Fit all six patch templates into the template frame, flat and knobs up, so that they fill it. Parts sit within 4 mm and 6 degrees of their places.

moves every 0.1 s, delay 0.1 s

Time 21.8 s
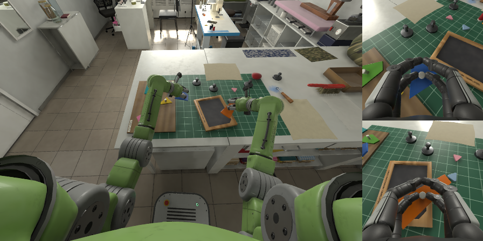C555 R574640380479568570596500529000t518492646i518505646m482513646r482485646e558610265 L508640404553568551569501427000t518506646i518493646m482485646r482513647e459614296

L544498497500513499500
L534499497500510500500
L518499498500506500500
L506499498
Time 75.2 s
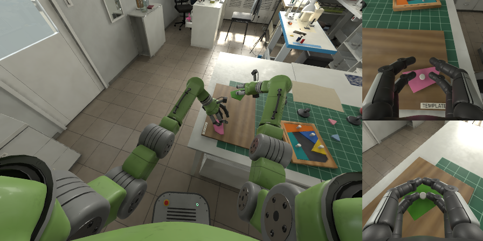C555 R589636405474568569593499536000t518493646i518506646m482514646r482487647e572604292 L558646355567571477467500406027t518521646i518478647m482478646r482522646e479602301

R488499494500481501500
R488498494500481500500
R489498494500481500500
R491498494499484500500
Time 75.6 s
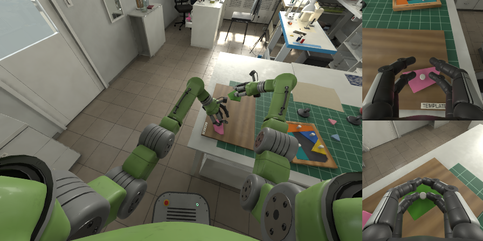C555 R584636403456567559580499560000t518493646i518506646m482514646r482487647e576600297 L558646355566571477467500406027t518521646i518478647m482478646r482522646e479602301

R493499495500488500500
R495499496
R497499497500498500500
hold
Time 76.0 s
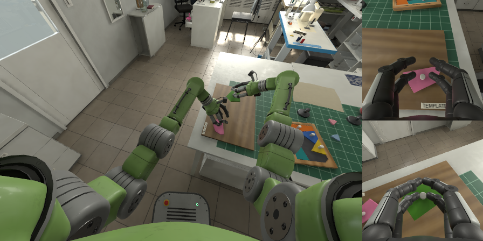C555 R581636401446567551568500573000t518493646i518506646m482514646r482487647e579596300 L558646355566571477467500406027t518521646i518478647m482478646r482522646e479602301

hold
hold
hold
L499509498
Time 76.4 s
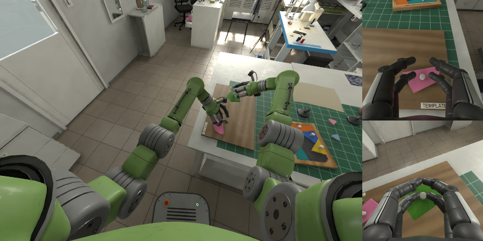C555 R581636401446567550568500573000t518493646i518506646m482514646r482487647e579596301 L558646355566571477467500406027t518521646i518478647m482478646r482522646e479602301

L499518498
L498521498
L498517499
L499510499
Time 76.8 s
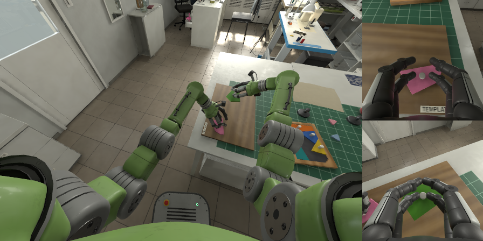C555 R581636401446567550568500573000t518493646i518506646m482514646r482487647e579596300 L558653355566571477467500406027t518521646i518478647m482478646r482522646e479604301

L499503499
L499499499500500500500
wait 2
Lt500498500i500503500m500503500r500498500
Lt500496500i500506500m500505500r500496500
Lr500496500
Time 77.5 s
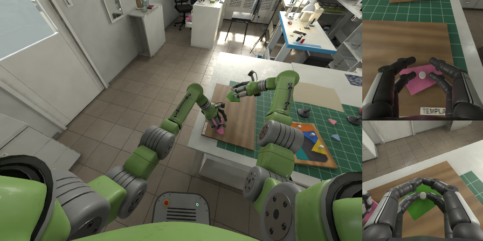C555 R581636401446567550568500573000t518493646i518506646m482514646r482487647e579596300 L558655355566571477467500406026t518521646i518478647m482479646r482522646e479605301

Lt500496500i500506499m500505500r500496500
Lt500496500i500506499m500505500r500496500
Lt500496500i500505500m500505500r500496500
Lt500496500i500504500m500505500r500496500
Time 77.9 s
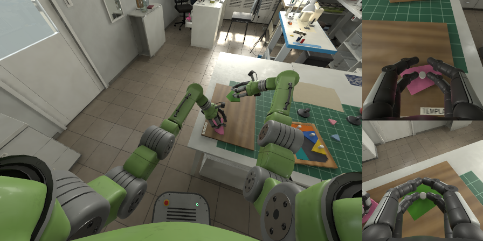C555 R581636401446567550568500573000t518493646i518506646m482514646r482487647e579596300 L558655355566571477467500406014t518515646i518486646m482485647r482517646e479605301

Lt500496500i500504500m500501500r500498500
Lt500496501i500505500r500501500
Lt500496500m500500499
Lt500496500i500505500
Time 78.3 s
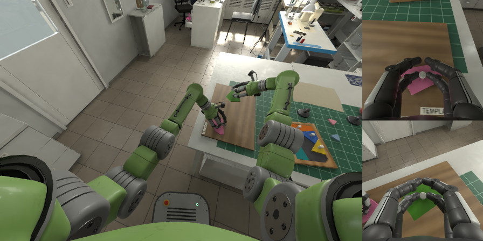C555 R581636401446567550568500573000t518493646i518506646m482514646r482487647e579596300 L558655355566571477467500406004t518510646i518491646m482486647r482516647e479605301

Lt500495500i500504500
Lt500498499i500504498m500506498r500494498
Lt500495497i500509495m500511496r500489496
Lt500499498i500504497m500506498r500494498
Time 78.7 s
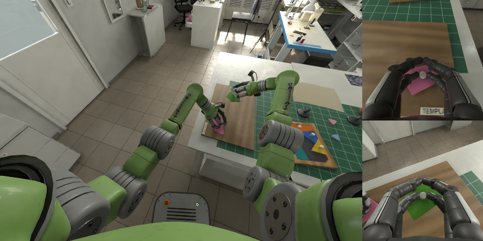C555 R581636401446567550568500573000t518493646i518506646m482514646r482487647e579596300 L558655355566571476467500406000t518507647i518494647m482486646r482516647e479605301

hold
Lt500498499
Li500503499
hold
L499496499
Re501498502 L499484499e500498501
L498471499500499500500
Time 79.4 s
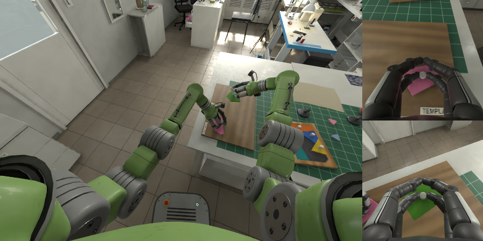C555 R581636401446567550568500573000t518493646i518506646m482514646r482487647e579596300 L558655355566571476467500406000t518507646i518494646m482487646r482515646e479605301

L497463502500494500500
L495464505500489500500
L494474508500485500500
L493484509500483499500
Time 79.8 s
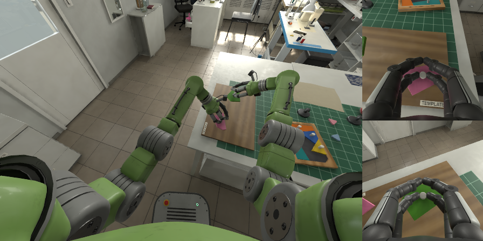C555 R581636401446567550568500573000t518493646i518506646m482514646r482487647e579596300 L557641356568571482475500403000t518507646i518494646m482487646r482515646e477603299

L493490510500482499500
L492492510500481500500
L493495510500481500500
L493497510500481500500
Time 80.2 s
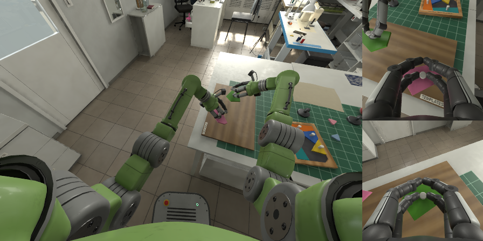C555 R581636401446567550568500573000t518493646i518506646m482514646r482487647e579596301 L555636361570571500501500400000t518507646i518494646m482487646r482515646e474605294

L493498510500481499500
L492498511500481499500
L492499510500481500500
L493499510501481500500
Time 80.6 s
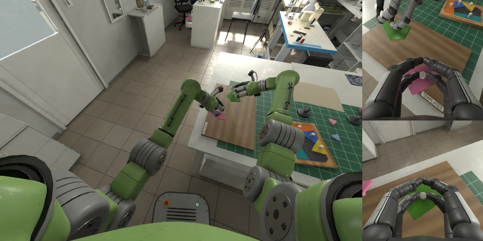C555 R581636401446567550568500573000t518493646i518506646m482514646r482487647e579596301 L552636367568571519528499404000t518507646i518494646m482487646r482515646e472607289

L493500510501481500500
L493499510500481500500
L493499508500483500500
L495499506500487500500
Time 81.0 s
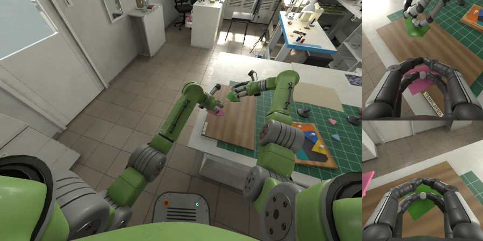C555 R581636401446567550568500573000t518493646i518506646m482514646r482487647e579596301 L549636372560571537553499415000t518507646i518494646m482487646r482515646e472609285

L496499503501492500500
L498499501
hold
hold
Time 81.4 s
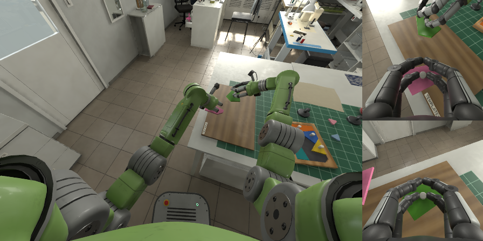C555 R581636401446567550568500573000t518493646i518506646m482514646r482487647e579596301 L548636375555571545563500423000t518507646i518494646m482487646r482515646e472609283

hold
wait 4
B499497500
B498492500
B496485500
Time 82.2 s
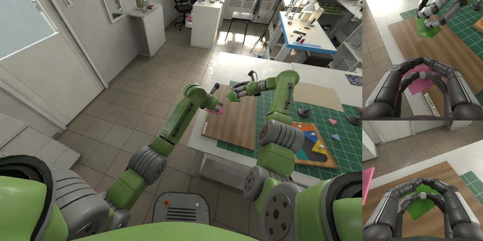C555 R581636401446568550568500573000t518493646i518506646m482514646r482487647e579596301 L548636374555570545563500423000t518507646i518494646m482487646r482515646e472609283

B494479499
B492473499
R502499498 B491468499
B490462500
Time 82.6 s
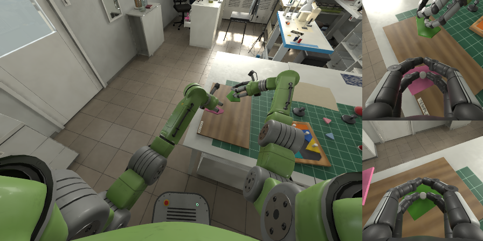C555 R582636401446568550568500573000t518493646i518506646m482514646r482487647e580596300 L548636374555570545563499423000t518507646i518494646m482487646r482515646e473609283

B489457499
B487453499
B486449499
L500499498 B485445499
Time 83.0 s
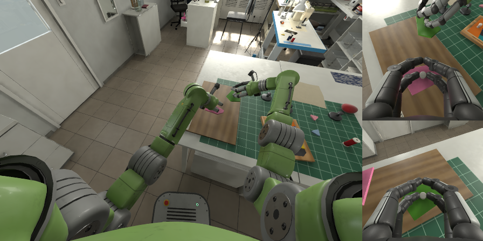C555 R582636401446568550568500573000t518493646i518506646m482514646r482487647e579596300 L548636374555570545563499423000t518507646i518494646m482487646r482515646e473609283

B484441498
B483439498
B482437499
B482436499
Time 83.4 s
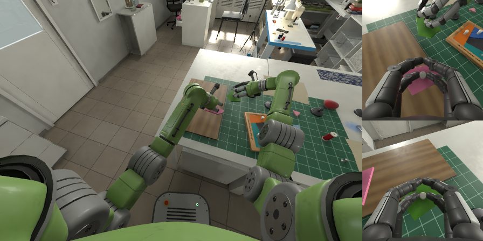C555 R582636401446568550568500573000t518493646i518506646m482514646r482487647e579596301 L548636374555570545563500423000t518507646i518494646m482487646r482515646e472609283

B482435498
B482434498
B482434499
B482434499
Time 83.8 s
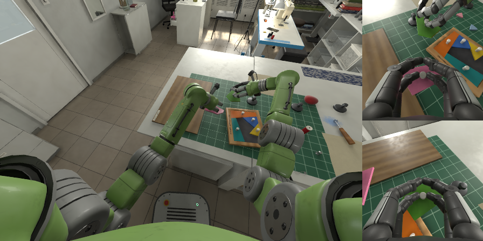C555 R581636401446567550568500573000t518493646i518506646m482514646r482487647e579596301 L548636374555571545563500423000t518507646i518494646m482487646r482515646e472609283

B482436498
B483438498
B484441499
B485444499
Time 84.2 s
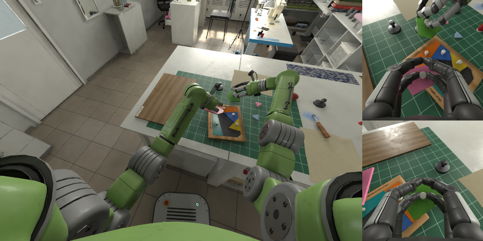C555 R581636401446567550568500573000t518493646i518506646m482514646r482487647e578596301 L547636375555571545563500423000t518507646i518494646m482487646r482515646e471609283

B486448499
B487452498
B488456499
B489461499
